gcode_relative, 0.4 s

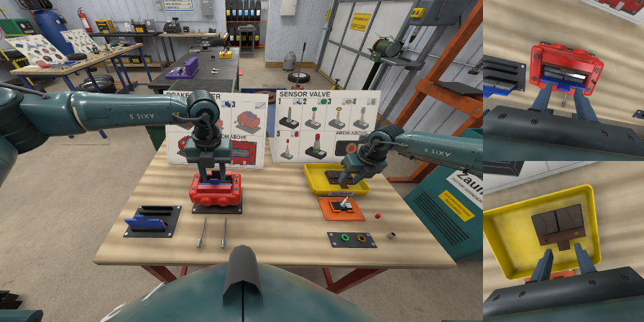R 517 -390 944, 13 -1 -99, -1 -100 1, 42. L 440 84 1048, 0 0 -100, -1 -100 0, 42. Base. Camera 113 0 1411, 73 0 -68, 1 -100 0

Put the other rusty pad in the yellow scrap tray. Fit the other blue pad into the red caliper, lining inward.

T1 G91 G1 X-3.8 Y54.4 Z45.4 A0.0 B1.4 C0.0 S41.7
T2 G91 G1 X-13.6 Y38.2 Z19.1
